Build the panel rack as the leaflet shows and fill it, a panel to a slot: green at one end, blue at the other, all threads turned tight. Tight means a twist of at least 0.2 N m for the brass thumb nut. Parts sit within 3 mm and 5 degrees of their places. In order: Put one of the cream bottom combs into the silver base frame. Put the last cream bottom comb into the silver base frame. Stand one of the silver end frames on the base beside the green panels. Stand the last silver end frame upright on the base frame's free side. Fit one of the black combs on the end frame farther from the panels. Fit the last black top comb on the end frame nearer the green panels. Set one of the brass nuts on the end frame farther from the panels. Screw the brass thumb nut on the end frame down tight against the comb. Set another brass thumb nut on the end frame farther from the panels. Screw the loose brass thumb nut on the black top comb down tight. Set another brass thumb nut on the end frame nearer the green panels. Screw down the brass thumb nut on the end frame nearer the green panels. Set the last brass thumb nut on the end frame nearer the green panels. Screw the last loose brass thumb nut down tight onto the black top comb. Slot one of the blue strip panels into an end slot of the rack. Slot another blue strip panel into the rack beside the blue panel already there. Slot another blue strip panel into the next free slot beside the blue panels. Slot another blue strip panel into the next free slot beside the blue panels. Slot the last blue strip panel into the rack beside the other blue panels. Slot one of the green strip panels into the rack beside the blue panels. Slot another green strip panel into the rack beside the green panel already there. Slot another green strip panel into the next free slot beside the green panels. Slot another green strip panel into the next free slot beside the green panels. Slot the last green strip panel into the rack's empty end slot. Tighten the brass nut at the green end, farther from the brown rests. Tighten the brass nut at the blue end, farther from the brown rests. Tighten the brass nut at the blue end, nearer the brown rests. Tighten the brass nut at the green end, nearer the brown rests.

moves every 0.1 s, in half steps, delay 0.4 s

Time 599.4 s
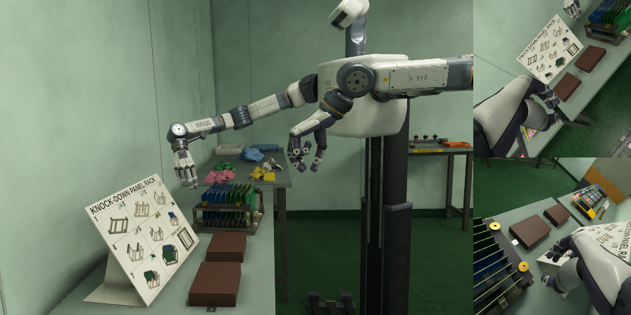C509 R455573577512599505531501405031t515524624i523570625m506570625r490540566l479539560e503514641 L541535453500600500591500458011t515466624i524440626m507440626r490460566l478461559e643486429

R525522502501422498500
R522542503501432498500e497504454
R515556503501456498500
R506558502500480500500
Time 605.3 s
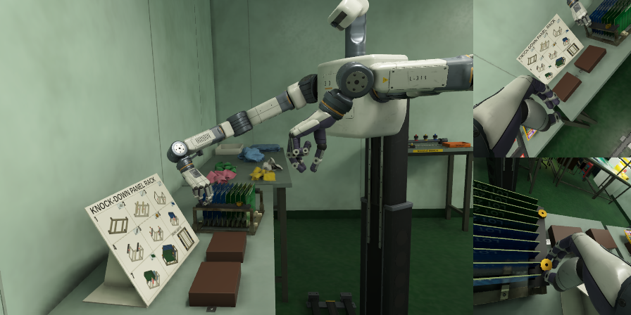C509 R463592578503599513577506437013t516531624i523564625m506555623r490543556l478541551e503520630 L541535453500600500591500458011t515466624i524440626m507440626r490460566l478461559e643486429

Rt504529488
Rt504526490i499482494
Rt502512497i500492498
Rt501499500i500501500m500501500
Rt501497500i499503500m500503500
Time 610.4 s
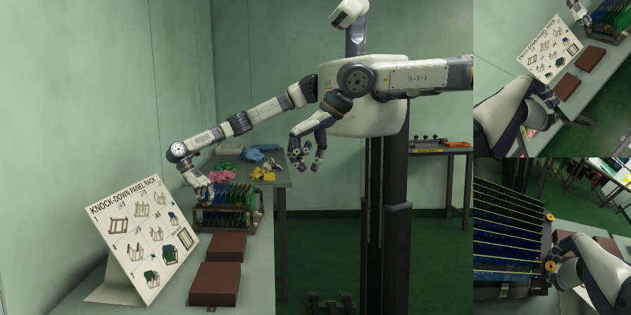C509 R464591579503599514583505444017t511531624i524562625m506564625r490543556l478542550e502520627 L541535453500600500591500458011t515466624i524440626m507440626r490460566l478461559e643486429

R500500500501486498500
R500500500499480497500
R500498500499480497500
R501498498499486497500t512536483i497484494
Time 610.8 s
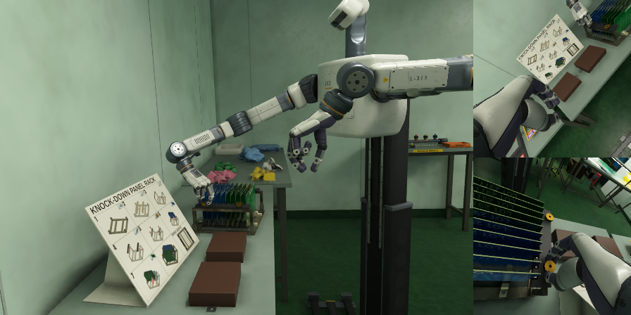C509 R464591579503599513583505444018t512531624i524562625m508564625r490543556l478542550e502520627 L541535453500600500591500458011t515466624i524440626m507440626r490460566l478461559e643486429

hold
hold
hold
Rt509537482i498482493
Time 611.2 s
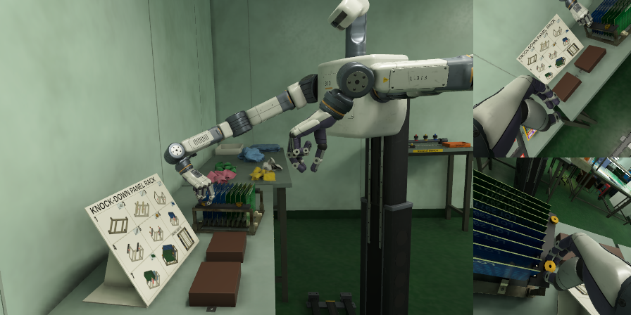C509 R464591579503599514590503456017t515530624i523563625m505563624r490543556l478542550e502520623 L541535452500600500591500458011t515466624i524440626m507440626r490460566l478461559e643486429

hold
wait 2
R501498498499500502500t505525491i498488496m501489496
Rt501506498i499497499m500497499
Rt500499500i500502500m500501500
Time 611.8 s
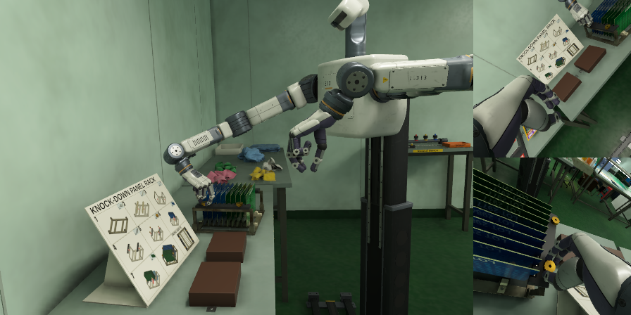C509 R464591579504599514590503457017t516531624i524563625m505563624r490543556l478542550e502520622 L541535453500600500591500458011t515466624i524440626m507440626r490460566l478461559e643486429

Rt500497500i500504500m499503500
Rt501493500i500506500m500506500r500500501l500500501
Ri499506500m501507500r500499504l500498504
Rt500497500i499503500m501503500l501497504
Rm501501500r500498506l501499503
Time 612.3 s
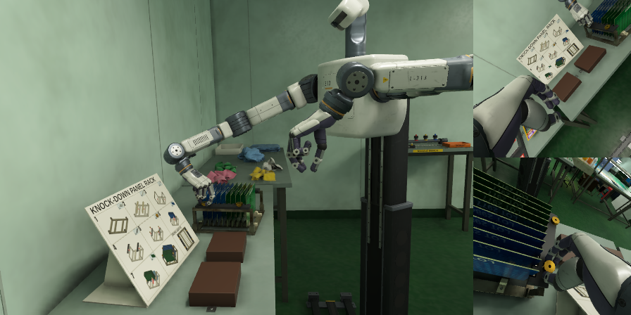C509 R464591578503599513590503457020t515529624i524564625m505564625r490543556l478542550e502520622 L541535453500600500591500458011t515466624i524440626m507440626r490460566l478461559e643486429

Rt499501500r500500504l501498503
Rr500500504
Rr500500502l501499503
R499502502r500500502
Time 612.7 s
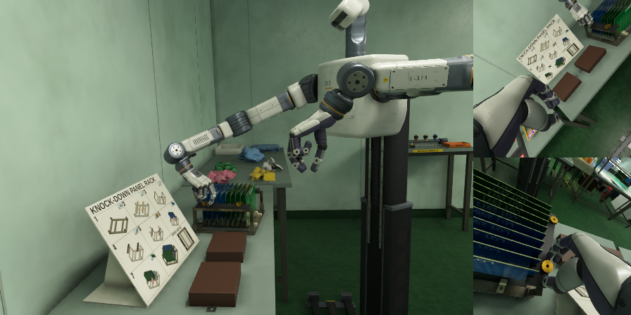C509 R464591578503599513590503457033t516522624i524570625m505570625r490542559l478540554e502520622 L541535453500600500591500458011t515466624i524440626m507440626r490460566l478461559e643486429

Rr500500502
Rl500501501
Rr500499501
Rl500501501
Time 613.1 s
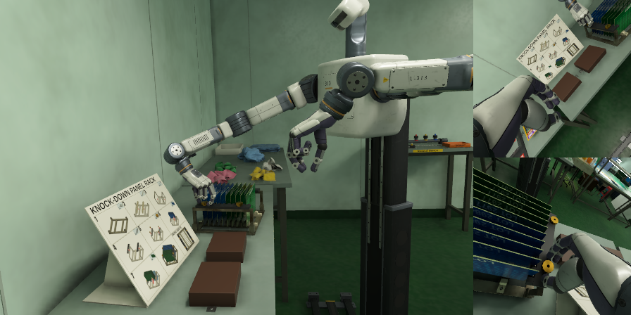C509 R464591578503599513590503457032t515523624i523570625m506570625r490541564l479538557e502520623 L541535453500600500591500458011t515466624i524440626m507440626r490460566l478461559e643486429

Rl500500501
R501488498
R499468497
R497446493
R497434493
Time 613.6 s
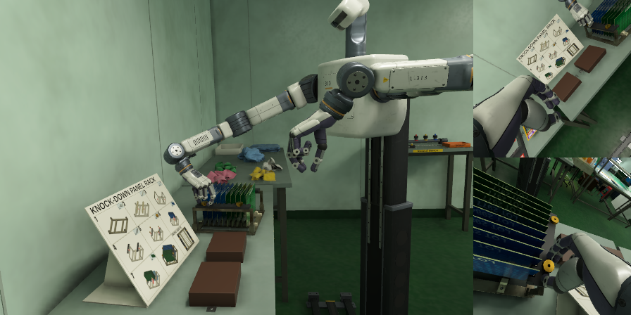C509 R464591579503599513590503457032t515523624i523570625m506570625r490540566l479539559e502520622 L541535453500600500591500458011t515466624i524440626m507440626r490460566l478461559e643486429

R499432494e490468518
R499438497
R502456501
hold
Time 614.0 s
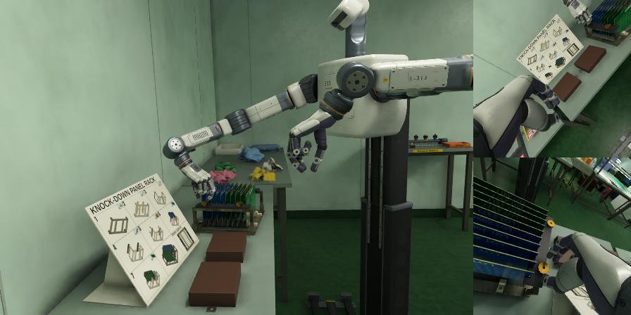C509 R464584578503599513590503457032t515523624i523570625m506570625r490540566l479539560e501518624 L541535453500600500591500458011t515466624i524440626m507440626r490460566l478461559e643486429

R499494502
hold
hold
B500501501
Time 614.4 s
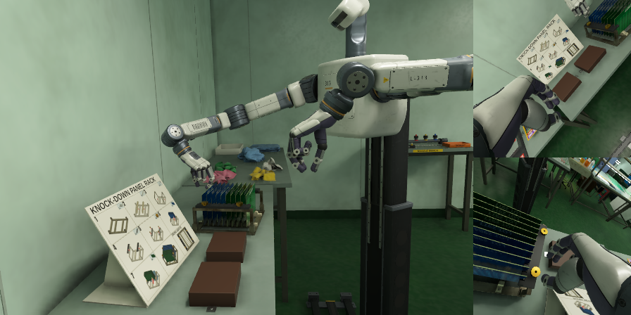C509 R464573577503599513590503457032t515523624i523570625m506570625r490540566l479539560e500512628 L541535453500600500591500458011t515466624i524440626m507440626r490460566l478461559e643486429

B503505509
B508513524
B513522541
B518528554
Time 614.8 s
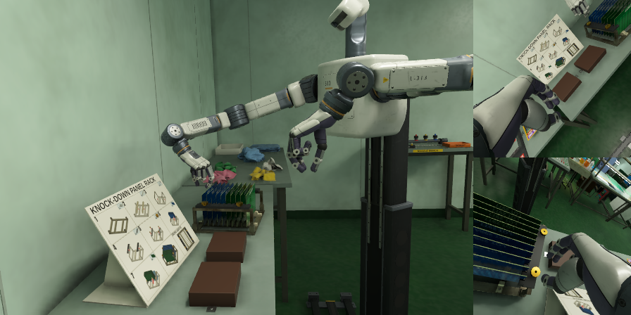C509 R464573577503599513590503457032t515523624i523570625m506570625r490540566l479539560e499512628 L541535453500600500591500458011t515466624i524440626m507440626r490460566l478461559e643486429

B522532563
B524532565
B524529563
B522524554
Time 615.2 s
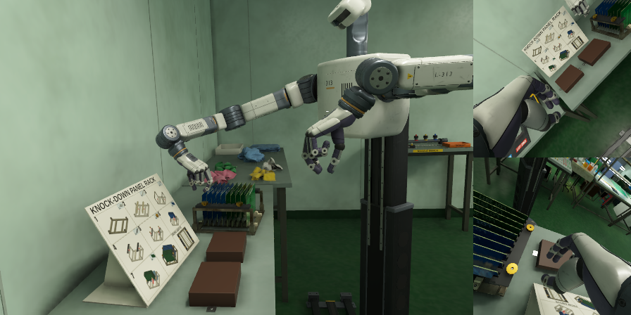C509 R463573557502599513594503465032t515523624i523570625m506570625r490540566l479539560e495512614 L551535440500600500594500466011t515466624i524440626m507440626r490460566l478461559e652486425

B518518544
B512511528
B505504512
hold
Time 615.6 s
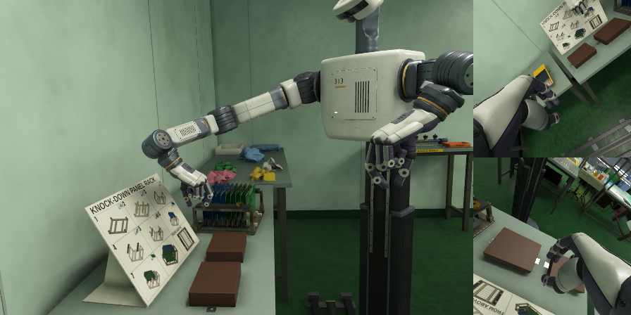C509 R466573508499599514599503484032t515523624i523570625m506570625r490540566l479539560e487512572 L576536410500600501599500485011t515466624i524440626m507440626r490460566l478461559e677486417

hold
hold
hold
hold
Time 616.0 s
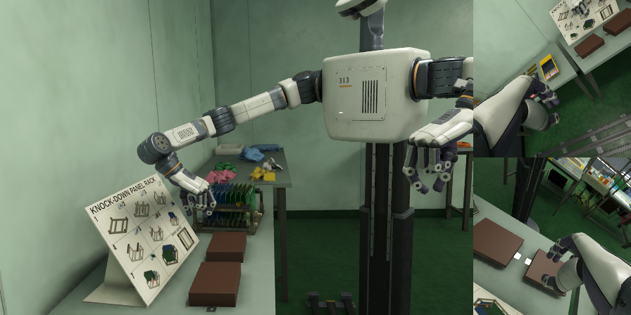C509 R468573491498599514600503491032t515523624i523570625m506570625r490540566l479539560e484512551 L585536401500600501600500492011t515466624i524440626m507440626r490460566l478461559e688486415

hold
hold
hold
R510500528
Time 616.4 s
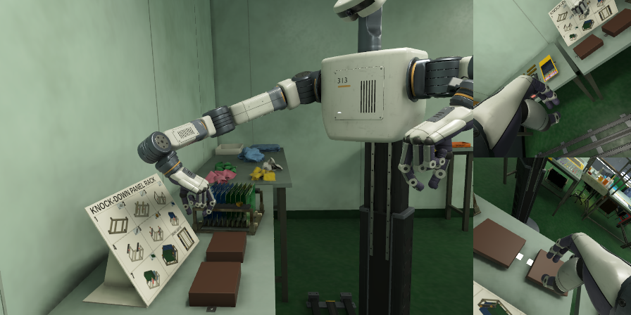C509 R468573493498599513600503491032t515523624i523570625m506570625r490540566l479539560e484512552 L584535403500600500600500492011t515466624i524440626m507440626r490460566l478461559e688486416

R520500552500498500500
R531500582499498497500
R539500599499498497500
R543500611499496497500
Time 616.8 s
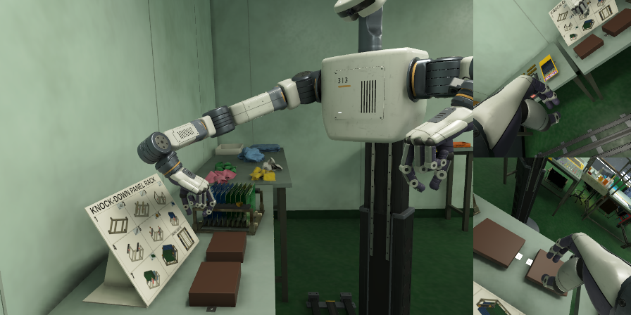C509 R468573493498599513600503491032t515523624i523570625m506570625r490540566l479539560e484512552 L584535402500600500600500492011t515466624i524440626m507440626r490460566l478461559e688486416

R543500614501496496500e509482618
R543500614501496496500e514472614
R544500613501498496500
R544500613501498496500
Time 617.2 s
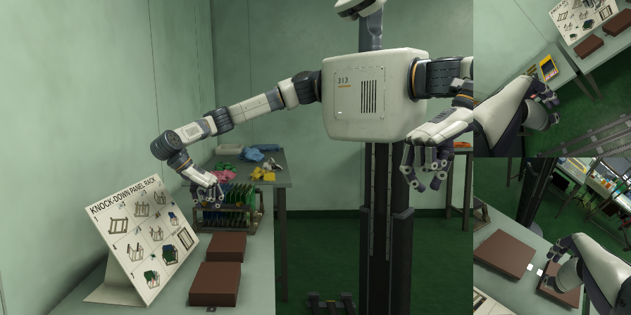C509 R475573509498599513600503492032t515523624i523570625m506570625r490540566l479539560e483513570 L584535402500600501600500492011t515466624i524440626m507440626r490460566l478461559e688486416

R543500611501496496500
R543502614
R544502613499496497500
R544500613501496496500
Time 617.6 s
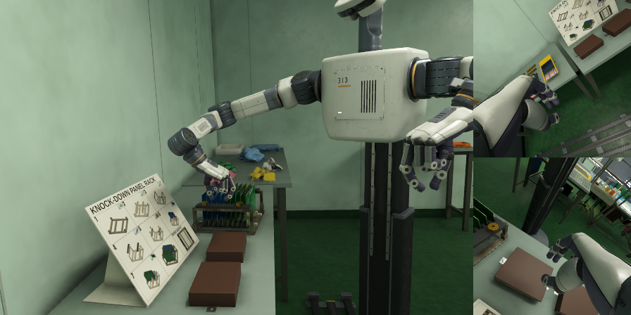C509 R483573532500599513600501495032t515523624i523570625m506570625r490540566l479539560e486508594 L584535402500600501600500492011t515466624i524440626m507440626r490460566l478461559e688486416

R542504609
R532526585
R522550556499498497500
R511562527
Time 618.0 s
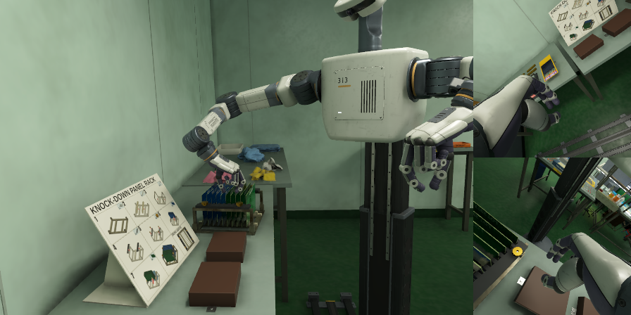C509 R492573555501599513600499498032t515523624i523570625m506570625r490540566l479539560e493499613 L584535402500600500600500492011t515466624i524440626m507440626r490460566l478461559e688486416

R502556508
R498534499
hold
hold
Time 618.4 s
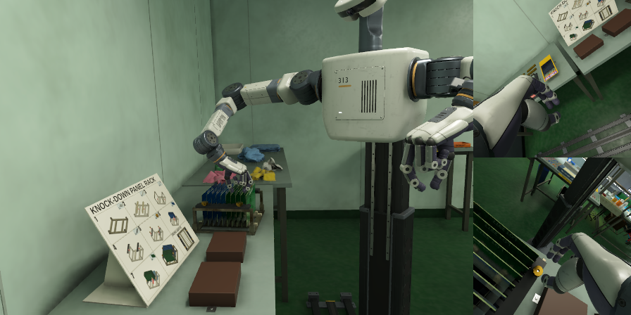C509 R498580571503599513600497499032t515523624i523570625m506570625r490540566l479539560e499491623 L585535402500600500600500492011t515466624i524440626m507440626r490460566l478461559e688486416

R502500501
hold
R500506500
R502516501502500501500
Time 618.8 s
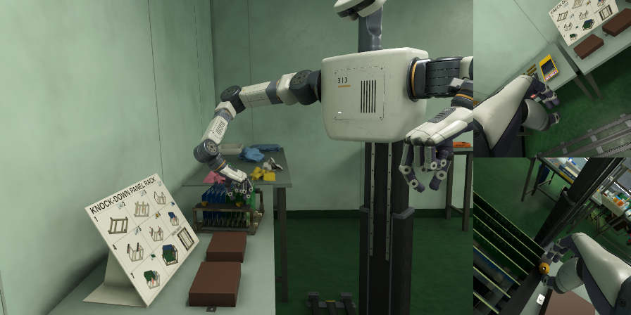C509 R498586571503599513600497499032t515523624i523570625m506570625r490540566l479539560e498494621 L584535402500600500600500492011t515466624i524440626m507440626r490460566l478461559e688486416

R501524503
R502528504
R501524503
hold
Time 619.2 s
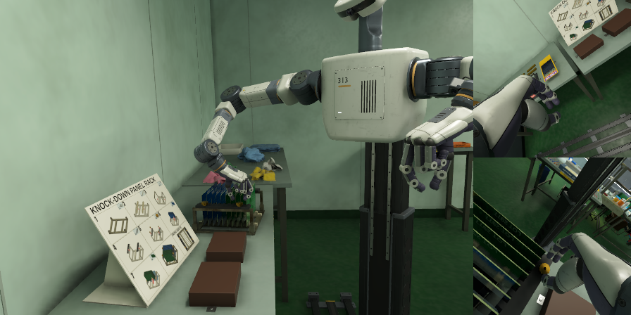C509 R498586571503599513600497499032t515523624i523570625m506570625r490540566l479539560e498494621 L584535402500600500600500492011t515466624i524440626m507440626r490460566l478461559e688486416

hold
hold
R502500501t500505500i500495500m500495500
R501500503i500490500m500490500
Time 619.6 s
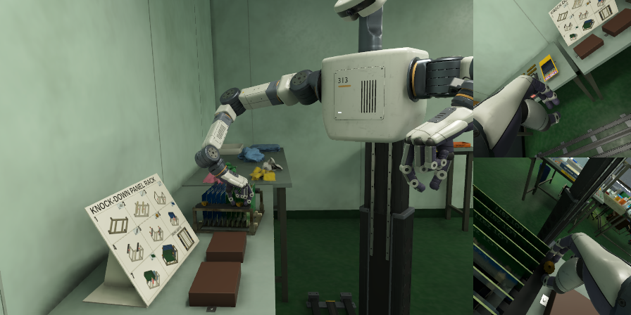C509 R499591572503599514600497499032t515523624i523570625m506570625r490540566l479539560e498496620 L584535402500600500600500492011t515466624i524440626m507440626r490460566l478461559e688486416

Rt500505500i500494500m500496500
R501500503t500499500i500496500m500496500
Rt501509498i500497499m500497499
Rt503526491i498489496m500488495r500500497l500500498
R499500502t505540481i497482492m499482490l501500497
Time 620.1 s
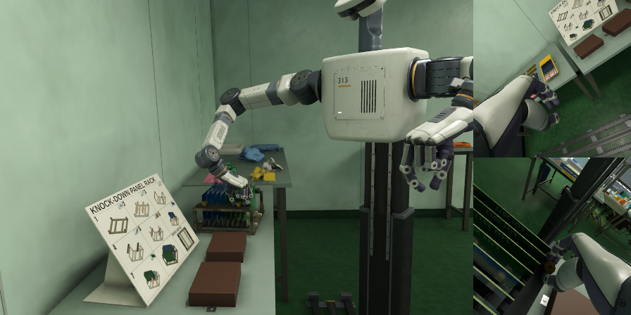C509 R499591572503599514600497499022t515527624i524564625m506564625r490540566l479539560e498496620 L584535402500600500600500492011t515466624i524440626m507440626r490460566l478461559e688486416

Rt505542478i497480491m499480489r500500497
R500498500500502500500t505542479i497479492m500479490r500500497l501501497
R501498496500506500500t504535484i497482493m501483492r500500497
R499498494501514503500t503529488i497485495m499485494r500500497l500500498
R499498494501524503500t502532486i497484494m497484493r500500497l500500498
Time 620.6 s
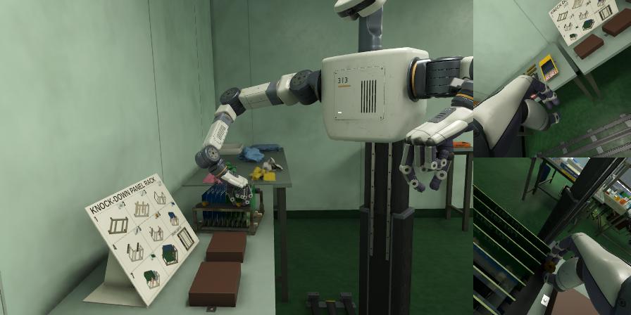C509 R499592572503599514600497499018t515530624i523562625m505563624r490540564l479539558e498496620 L584535402500600500600500492011t515466624i524440626m507440626r490460566l478461559e688486416

R499500497501534506500t503530487i498485494m500485493l500500498
R499500497501544506500t505533486i498484494m500483492r500501497l500501498
R501500498501548506500t507535484i497483493m499482491l500501498
R499500497501544506500i497484494
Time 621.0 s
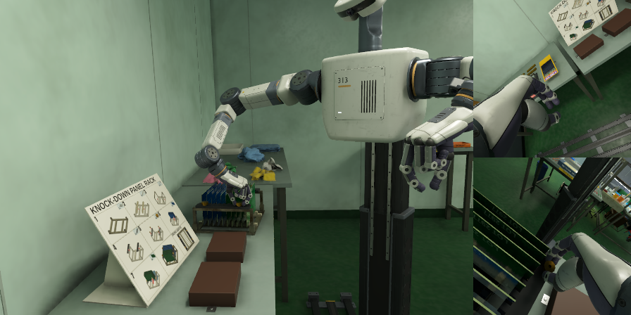C509 R499591572503599514600498495017t515530624i523562625m506563625r490540560l479540555e498496621 L584535402500600500600500492011t515466624i524440626m507440626r490460566l478461559e688486416

R500498500501528506500t510533485i497486494r500501499l500501499
Rt511532486i497486495
R499500497
Rt513532487i496487495r499502499
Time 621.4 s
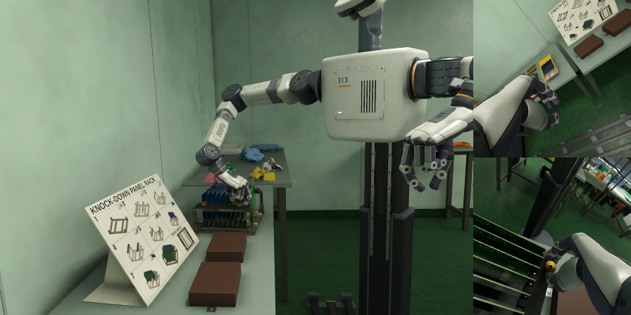C509 R498591571503599514595501468017t510530623i524561625m507564625r490541557l479540552e500492623 L584535402500600500600500492011t515466624i524440626m507440626r490460566l478461559e688486416

hold
R500500500500508500500t513531487m498482492
R500500500501518503500t512531487
R498500499501522503500t512531487
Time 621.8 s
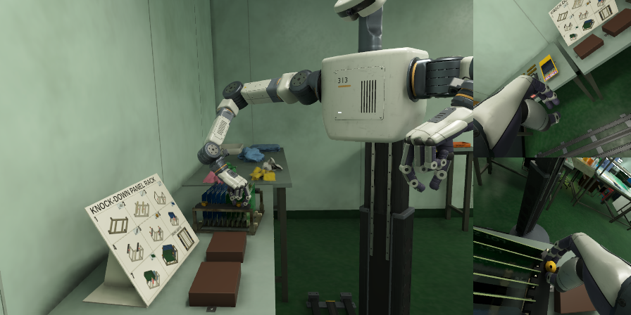C509 R498591571503599514590503457017t510530623i525560625m507564625r490541556l478541551e501490625 L584535402500600500600500492011t515466624i524440626m507440626r490460566l478461559e688486416

Rt512532486
hold
hold
R499500502500492500500t513533486
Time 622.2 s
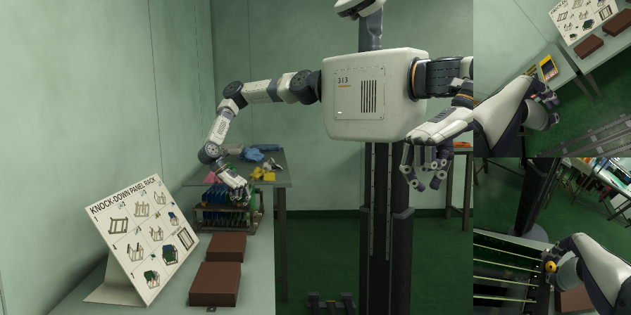C509 R499591571503599514588504452017t512530624i524561625m506564625r490543556l478542551e501489625 L584535402500600500600500492011t515466624i524440626m507440626r490460566l478461559e688486416

R499500504498484499500
R501500506499480497500
R500500507501482498500
R501498506501488498500
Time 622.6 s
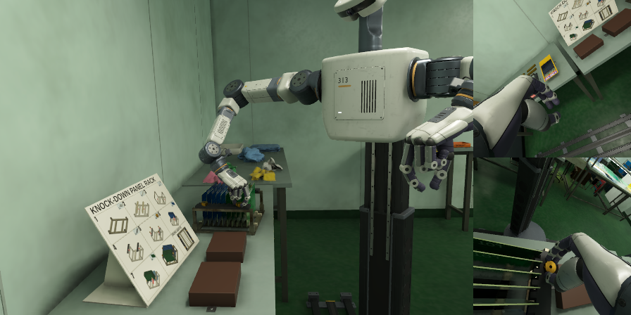C509 R499591571503599514585504448017t512530624i524561625m506564625r490543556l478542551e502488626 L584535402500600500600500492011t515466624i524440626m507440626r490460566l478461559e688486416

R501498503500496500500
hold
hold
hold
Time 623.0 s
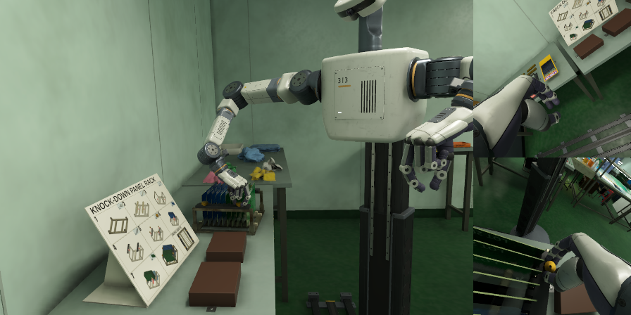C509 R499591572503599514591503459017t515530624i524562625m506563625r490543556l478542551e501490625 L584535402500600500600500492011t515466624i524440626m507440626r490460566l478461559e688486416

hold
hold
R502498501
Rt507532486i498484494m500484493
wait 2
Rt506529488i497487495m499486493
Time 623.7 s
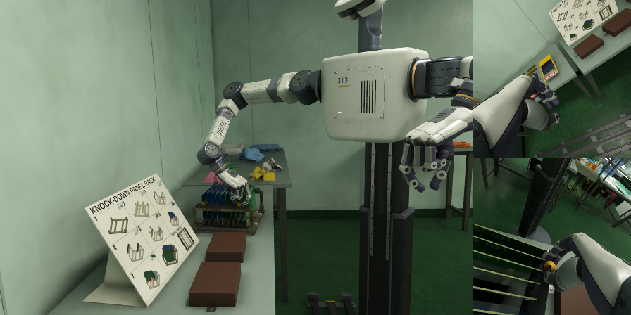C509 R499591572503599513592502461018t516529624i523562625m506562625r490543556l478542551e501490625 L584535402500600500600500492011t515466624i524440626m507440626r490460566l478461559e688486416

Rt503514496i498494498m499493497
Rt500499500i500501500m500501500
Rt500497500i500503500m500502500
Rt501496500i500504500m500504500
Rt500495500i500507500m500507500r500499502l500499502
Ri499505500r500498506l501497503
Rt499499500m500502500r500499504l501498505
